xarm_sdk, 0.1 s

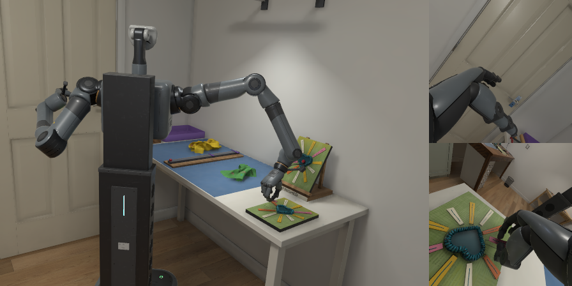R -38 -613 47, -1 -1 -100, -64 77 0, 2, tips 17 32 108, 25 55 109, 6 45 63, -13 42 56. L 365 421 381, 91 -40 -12, -41 -90 -11, 96, tips 17 13 122, 29 -106 123, 6 -107 125, -18 -107 121. Camera -1472 -352 683, 96 0 -27, 3 -100 8
right.set_servo_cartesian([-38.0, -613.5, 47.1, -179.8, -0.6, -140.3])
right.set_gripper_position(15)
right.move_thumb(17.1, 32.0, 107.6)
right.move_index(24.7, 55.4, 109.0)
right.move_middle(5.6, 45.0, 63.4)
right.move_ring(-13.5, 42.1, 56.4)
left.set_servo_cartesian([364.8, 421.5, 381.0, -137.7, -80.9, -66.5])
left.set_gripper_position(850)
left.move_thumb(16.8, 12.6, 122.0)
left.move_index(29.1, -105.9, 123.5)
left.move_middle(5.6, -106.9, 124.6)
left.move_ring(-18.0, -107.0, 121.0)

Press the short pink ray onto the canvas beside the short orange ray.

right.set_servo_cartesian([-40.1, -614.2, 43.0, -179.8, -0.6, -140.8])
right.set_gripper_position(0)
right.move_thumb(18.4, 37.9, 105.5)
right.move_index(24.7, 49.7, 105.3)
right.move_middle(5.6, 45.0, 63.3)
right.move_ring(-13.4, 42.1, 56.4)
left.set_servo_cartesian([364.7, 421.7, 380.8, -137.7, -80.9, -66.5])
